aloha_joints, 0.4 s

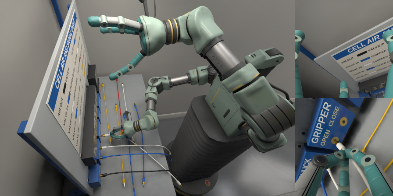R joints 71 15 -86 91 41 -102 -61, 686 -49 934, 87 -13 -48, -48 6 -88, 0, tips 0 -2 146, 5 5 149, -6 5 149. L joints 139 11 -95 67 -139 82 -51, 655 41 1536, 98 0 -17, 0 -100 0, 142, tips 0 82 147, 71 -41 147, -71 -41 147. Torso joints 360. Base. Camera 639 403 1732, -19 -65 -74, -98 20 8
[2.429, 0.184, -1.662, 1.162, -2.419, 1.426, -0.896, 1.00, 0.000, 0.082, 0.147, 0.071, -0.041, 0.147, -0.071, -0.041, 0.147, 1.231, 0.260, -1.507, 1.590, 0.720, -1.773, -1.060, 0.00, 0.000, -0.002, 0.146, 0.005, 0.005, 0.149, -0.006, 0.005, 0.149, 0.360, 0.000, 0.000, 0.000]

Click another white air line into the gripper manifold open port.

[2.429, 0.184, -1.662, 1.162, -2.419, 1.426, -0.896, 1.00, 0.000, 0.082, 0.147, 0.071, -0.041, 0.147, -0.071, -0.041, 0.147, 1.237, 0.255, -1.509, 1.568, 0.716, -1.750, -1.074, 0.47, 0.000, 0.035, 0.114, -0.039, -0.022, 0.093, 0.038, -0.022, 0.095, 0.360, 0.000, 0.000, 0.000]
